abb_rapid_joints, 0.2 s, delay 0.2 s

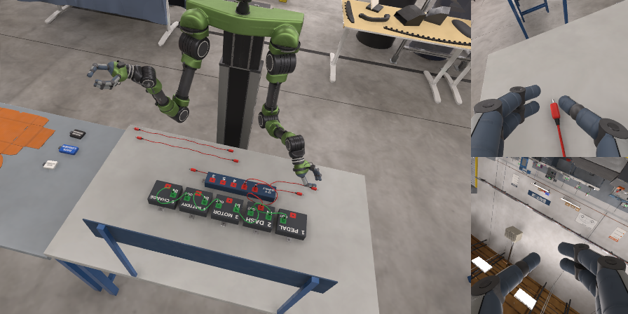R joints 24 19 141 137 46 91, 545 -475 519, 92 -31 22, 38 80 -46, 23, tips 0 -21 145, 12 19 146, -12 20 147. L joints 28 -4 124 -3 -70 106, 453 530 72, 8 79 -60, 90 -32 -30, 23, tips 0 20 145, 12 -20 147, -12 -20 147. Torso joints 587. Base. Camera 1325 208 1203, -63 -8 -78, -22 97 8
T_ROB_R: MoveAbsJ [24.4,19.2,141.0,137.0,46.3,91.3], vmax, fine, tool0;
T_ROB_R: g_MoveTo 23.1;
T_ROB_R: Set_thumb [0.0,-20.5,145.3];
T_ROB_R: Set_index [11.5,19.3,146.3];
T_ROB_R: Set_middle [-11.5,20.1,146.7];
T_ROB_L: MoveAbsJ [28.2,-4.1,123.6,-3.0,-70.4,105.6], vmax, fine, tool0;
T_ROB_L: g_MoveTo 22.9;
T_ROB_L: Set_thumb [0.0,20.2,145.2];
T_ROB_L: Set_index [11.5,-19.7,146.9];
T_ROB_L: Set_middle [-11.5,-19.8,146.8];
Set_torso [586.9];
Set_base [0.0,0.0,0.0];

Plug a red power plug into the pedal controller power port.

T_ROB_R: g_MoveTo 22.6;
T_ROB_R: Set_thumb [0.0,-20.6,145.2];
T_ROB_R: Set_index [11.5,18.6,145.8];
T_ROB_R: Set_middle [-11.5,20.2,147.1];
T_ROB_L: MoveAbsJ [28.1,-6.7,118.2,-3.3,-62.0,106.3], vmax, fine, tool0;
T_ROB_L: g_MoveTo 22.7;
T_ROB_L: Set_thumb [0.0,20.5,144.6];
T_ROB_L: Set_index [11.5,-19.6,147.0];
T_ROB_L: Set_middle [-11.5,-20.2,146.6];
Set_base [0.0,0.2,0.0];
